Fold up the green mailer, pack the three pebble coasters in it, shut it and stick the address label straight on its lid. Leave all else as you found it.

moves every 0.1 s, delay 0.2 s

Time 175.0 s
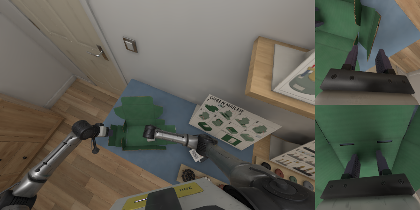C569 R488710269500600500515500401033e568656250 L425675269517599501402517496046e374624201 E488569

R518494502498510503500 L542507507500501507500
R523494501497517505482 L541511507500500507500
R531495501496524507500 L536520506500500506500
R536494502495529508500 L529529505500500505500
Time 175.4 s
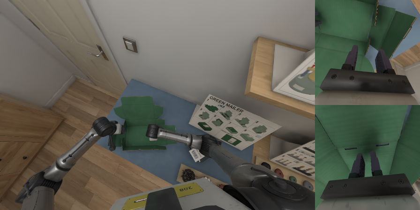C569 R494707270496600498504498400014e576656248 L442677272506600501400506496046e387636212 E488569

R539493503495531509500 L517537502
R539493504495532509500 L509542501
R538494506494532509500 L503544500
R536494511491530509500 L501543500500500500500
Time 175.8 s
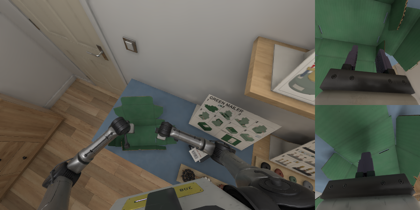C569 R509704271483598495463489408000e593655236 L453690274500600500400500496046e396643215 E488569

R528495525486523507500 L500539500
R517496539482515506500 L501533500
R506498550479507504500 L499523502
R499499551478500503500 L499516501
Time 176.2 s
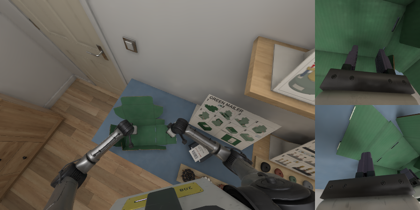C569 R523702278470595488434470431000e600653235 L454707274500600500400500496046e401647213 E488569

R493501551478497504500 L500511499
R489503547480497505500 L500509498
R479512530486498508500 L499507498
R469521511493499510500 L499508498
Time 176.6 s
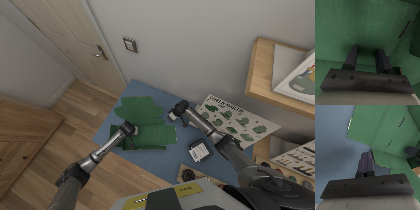C569 R522702299464584460435447446000e586651257 L454714274500600500400500496046e403648213 E488569

R470523498497499509500 L498511497
R478517497500500506500 L498513496
R490509498501500503500
L498514496
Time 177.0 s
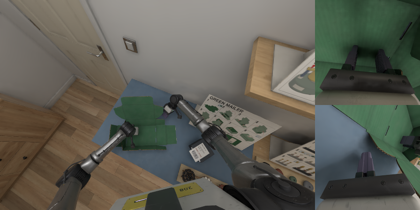C569 R510709304455574450444433451000e574651262 L454714274500600500400500496045e403648213 E488569

R501501499
hold
R501500498
R502500492
R503500484
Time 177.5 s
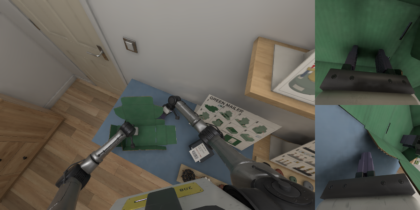C569 R509710304454574451445433450000e573651261 L454714274500600500400500496045e403648213 E488569

R504500480501499501500
R504500479504499502500
R504500479507498503500
R503500478509498504500
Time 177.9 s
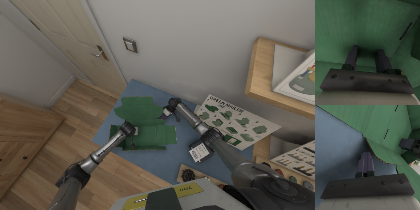C569 R510710298453574452446433449000e578653255 L454714274500600500400500496045e403648213 E488569

R500499477511497505500
R498499476513497505500
R496499477517496506500
R495499479520494506500
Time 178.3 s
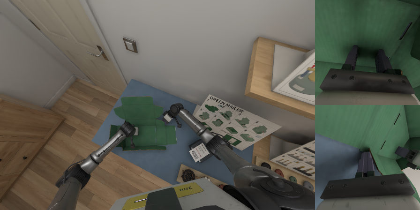C569 R510710289450578461452438437000e585656244 L454714274500600500400500496045e403648212 E488569

R494498482523492506500
R493498483524490505500
R491499484524488503500
R489500486524487500500
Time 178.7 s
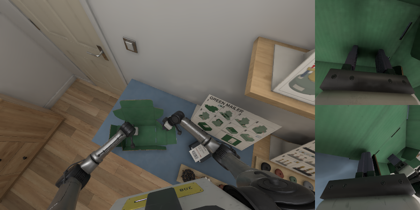C569 R508709282446582481464457417000e592656234 L454714274500600500400500496045e403648212 E488569

R487499490524486498500
R486498492523485495500
R485497494522485492500
R484497496521486489500
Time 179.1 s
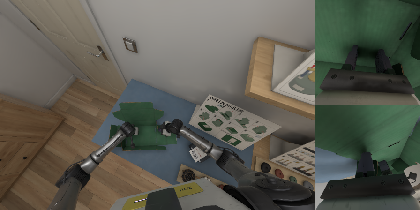C569 R503709277448586500482489402000e593656230 L454714274500600500400500496045e403648213 E488569

R482498498520490486500
R480499501519494485500
R480500503515498486500
R481502506511502487500
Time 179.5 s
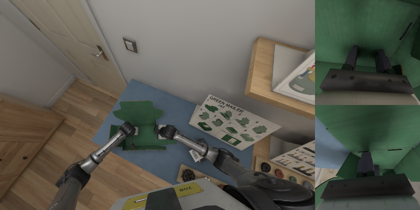C569 R496708276462590519500521402000e585659230 L454714274500600500400500496045e403648213 E488569

R482504508509504488500
R484506509507505489500
R488506509505504491500
R491506509504503493500
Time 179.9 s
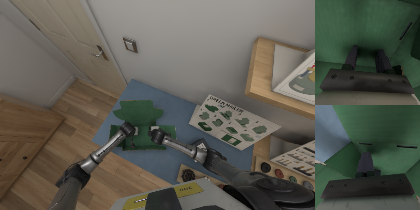C569 R488709279479591535504536407000e571661231 L454714274500600500400500496045e403648213 E488569

R494505509
R496504509
R498502505
hold
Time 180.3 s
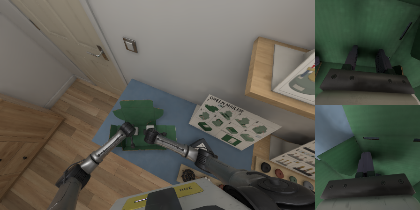C569 R484711283488591540503541409000e564661233 L454714274500600500400500496045e403648213 E488569

R500500499
hold
hold
hold
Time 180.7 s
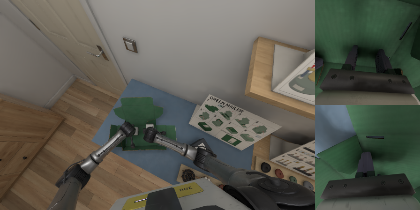C569 R483711284488591540503541409000e564661234 L454714274500600500400500496045e403648213 E488569

R501501499
R501501498
hold
hold
hold
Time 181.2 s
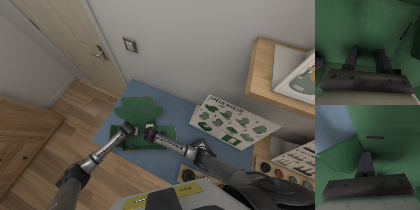C569 R483711284488591540503541409000e564661233 L454714274500600500400500496045e403648213 E488569

R502496490495501497500
R503491479488501495500
R504482468482502494500
R507474462481502493500
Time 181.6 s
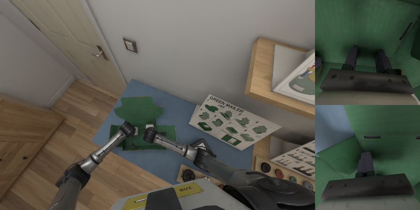C569 R484710280492594533504533406000e563661232 L454714274500600500400500496045e403648213 E488569

R513465464487502496500
R520462469494503500500
R527471466500507506500
R529483460504511512500
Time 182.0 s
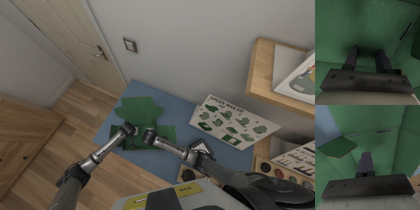C569 R489696266497599515502515401000e565662227 L454714274500600500400500496045e403648213 E488569

R532493455506514515500
R532496454506515516500
R532499454506514516500
R530504458506513515500
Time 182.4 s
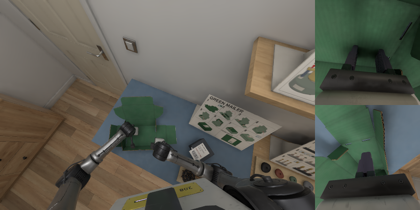C569 R502691249481595524480521404000e585659206 L454714274500600500400500496045e403648213 E488569

R522521472505510511500
R512538486503506507500
R504542499502503503500
R501535505
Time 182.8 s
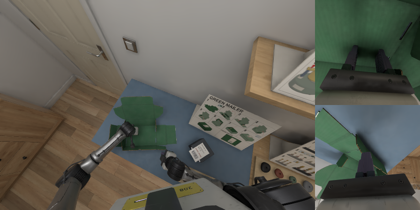C569 R511699237470589534463522410000e600650192 L454714274500600500400500496045e403648213 E488569

R501521512
R503509516499500500500
R505502520497500501500
R506501521495500501500
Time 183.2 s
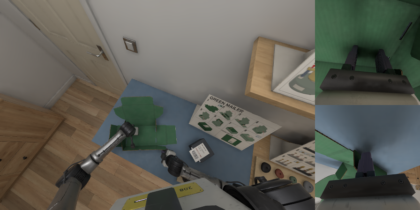C569 R511709242470589535462522410000e599651195 L454714274500600500400500496045e403648213 E488569

R504500522493500500500
R500500522492500500500
R496501524492497500500
R493502524492493498500
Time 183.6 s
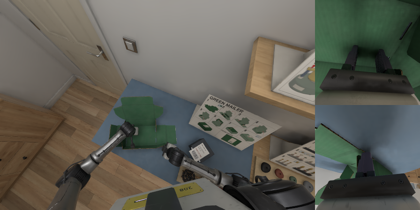C569 R512710251469591527462514409000e600653205 L454714274500600500400500496045e403648213 E488569

R488501523493487495500
R484499520494482492500
R480497515494479489500
R478495510494479486500
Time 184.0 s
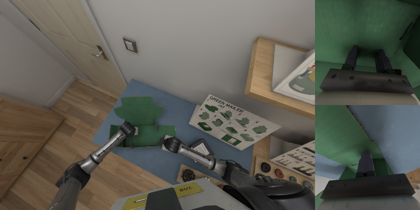C569 R507710261472595512478506403000e595656221 L454714274500600500400500496045e403648213 E488569

R476496505495484482500
R476497501497490480500
R475498496498495486500
R475499493499498493500
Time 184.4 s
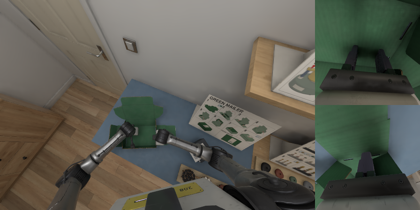C569 R498708264494600501502501400000e578659236 L454714274500600500400500496045e403648212 E488569

R478501488499500498500
R482500485
R488500485
R491500486
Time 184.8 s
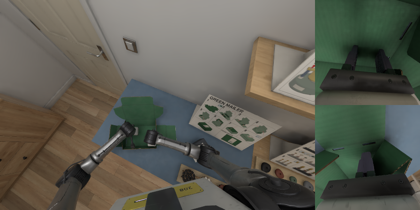C569 R489708260500600500504500400000e567660236 L454714274500600500400500496045e403648213 E488569

R493501487
R494500489
R497500498
R500500510
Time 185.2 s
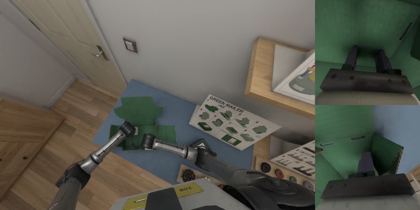C569 R485708255500600500504500400000e564661233 L454714274500600500400500496045e403648213 E488569

R501499520
R501499524
R501500522
R501500517
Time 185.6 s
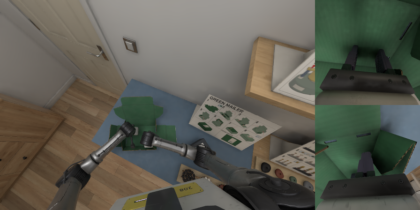C569 R485708262500600500504500400000e563660237 L454714274500600500400500496045e403648213 E488569

R501500509
hold
hold
hold
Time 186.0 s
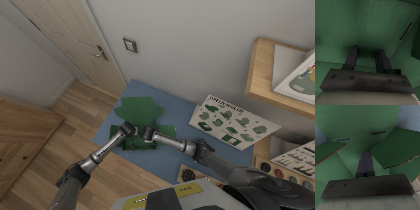C569 R485708267500600500504500400000e563659240 L454714274500600500400500496045e403648213 E488569

hold
R501499499
R501491499
R501482499
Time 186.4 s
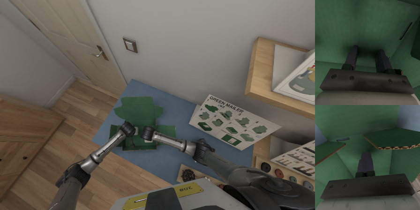C569 R485707267500600500504500400000e563659240 L454714274500600500400500496045e403648213 E488569

R503470499500501500500
R506463499500504500500
R518468499500514500500
R531480499500524499500
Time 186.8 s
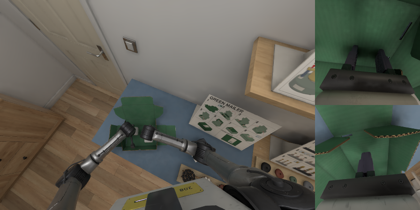C569 R486696267499600500501500400000e564659241 L454714274500600500400500496045e403648213 E488569

R539491498499530499500
R540498499499532500500
R540501499500533500500
R540502500500533499500
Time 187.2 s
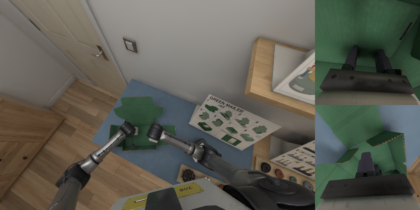C569 R500690267499600500463499407000e573660232 L454714274500600500400500496045e403648213 E488569

R540503501500533499500
R540504501500532500500
R540505502500532500500
R539506503500532499500
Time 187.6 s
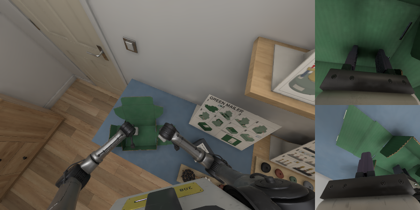C569 R517691268499600500424499435000e581660219 L454714274500600500400500496045e403648213 E488569

R539508504500532499500
R538511504500531500500
R533521504500527500500
R525529503500521500500
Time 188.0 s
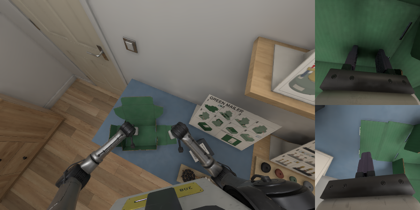C569 R533694270499600500403499476000e586659208 L454714274500600500400500496045e403648213 E488569

R514529501500511499500
R505523499500504499500
R501513500
hold
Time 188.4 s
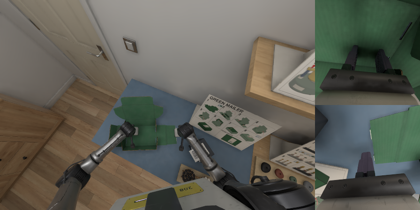C569 R540705271500600500400500496000e586658203 L454714274500600500400500496045e403648213 E488569

hold
R500500499
R500502499
R500509499
R500515499
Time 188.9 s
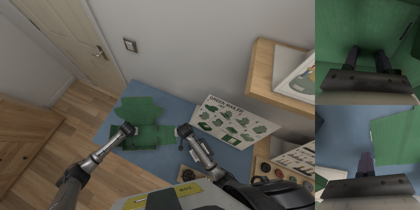C569 R540707271500600500400500496000e585658203 L454714274500600500400500496045e403648213 E488569

R501516499
R501514499
R501511499
R500507499
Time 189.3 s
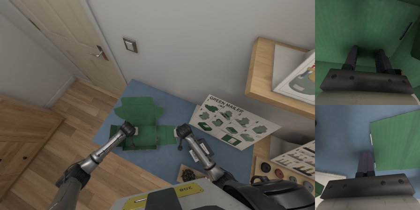C569 R540713271500600500400500496000e585658203 L454714274500600500400500496045e403648213 E488569

R497504499 L499514496
R495501499 L500514496
R492501498
R493501498 L501514496
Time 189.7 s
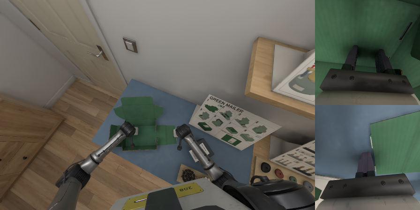C569 R539715271500600500400500496000e584658204 L454714274500600500400500496045e403648213 E488569

hold
hold
R496497499500500502500
R495494498500500503500
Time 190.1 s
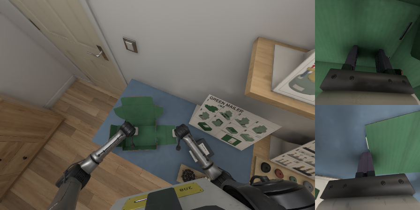C569 R538715271501600500400501496000e583659204 L454714274500600500400500496045e403648213 E488569

R494491498500500504500 L501513496
R493489498500500505500
R492487498500500507500
R491485498500500508500
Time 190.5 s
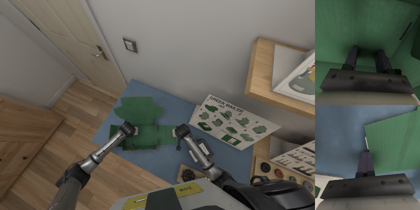C569 R537711271497600500400497496000e583658203 L453714274500600500400500496045e403648213 E488569

R488484498500500508500 L502513495
R486483498500500508500
R485484498500500509500
R486488498500499509500 L501512495
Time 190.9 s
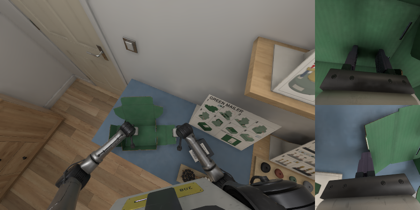C569 R534704271488599500401488497000e584658202 L453714274500600500400500496045e403648212 E488569

R495499499500499504500
R505509499500500500500
R512515499500500501500
R515517499500500504500
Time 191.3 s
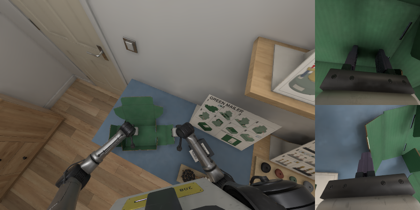C569 R533702271482598500402482496000e584658201 L454714274500600500400500496045e403648212 E488569

R515518499500500506500
R513518499499500507500
R506516499499500506500
R499513498500500504500
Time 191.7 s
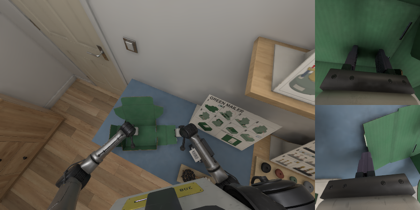C569 R538710271475597499403475496000e588657200 L454714274500600500400500496045e403648212 E488569

R493503498500500503500
R491493498500500503510
R492485499500500505509
R490481499500500506519
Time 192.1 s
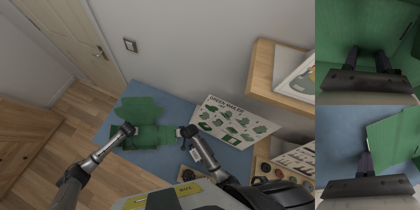C569 R536711271470595499405470496000e588657199 L454714274500600500400500496045e403648212 E488569

R490479499500500507500
R488478499500500508532
R487478498499500509500
R485479498499500509527
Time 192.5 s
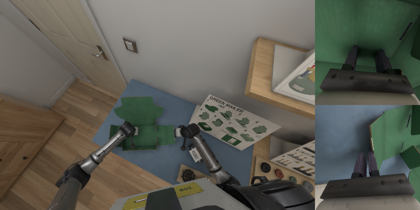C569 R532703271461592499408461496019e588656199 L454714274500600500400500496045e403648212 E488569

R484483498500500509500
R483487498500500509522
R483490498500500509500
R481493498499500509510
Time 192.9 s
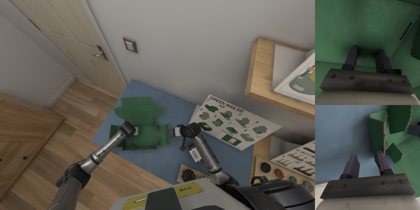C569 R526695271449586498414449497055e586657198 L454714274500600500400500496045e403648212 E488569

R477497498499500510500e484503498
R472500498500500511500
R469502498500500510500
R468503498500500508500
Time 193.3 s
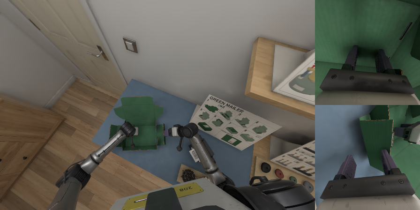C569 R516693270437578498423437497064e580658197 L454714274500600500400500496045e403648212 E488569

R469504498500500506500
R469504498499500504500
R471503498499500500500
R473503498500500497500
